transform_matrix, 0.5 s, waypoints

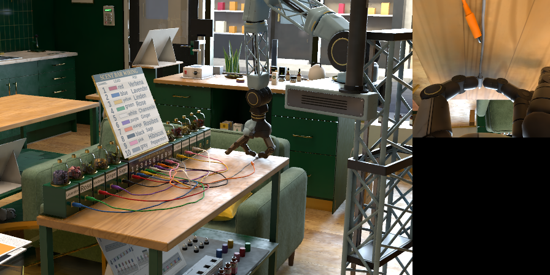R 590 -175 892, 12 -16 -98, 94 33 7, 8, tips 0 -18 156, 30 123 158, 0 13 158, -30 119 162. Base. Camera -1015 1937 1569, 65 -73 -22, -74 -67 2
matrix: -0.308 0.943 0.125 0.590 0.932 0.325 -0.159 -0.175 -0.190 0.067 -0.979 0.892; gripper: 0.008; thumb: 0.000 -0.018 0.156; index: 0.030 0.123 0.158; middle: 0.000 0.013 0.158; ring: -0.030 0.119 0.162
base: 0.000 0.000 0.000

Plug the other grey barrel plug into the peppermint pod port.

matrix: -0.308 0.943 0.127 0.590 0.932 0.326 -0.158 -0.175 -0.191 0.070 -0.979 0.880; gripper: 0.014; thumb: 0.000 -0.020 0.159; index: 0.030 0.125 0.157; middle: 0.000 0.017 0.161; ring: -0.030 0.123 0.158
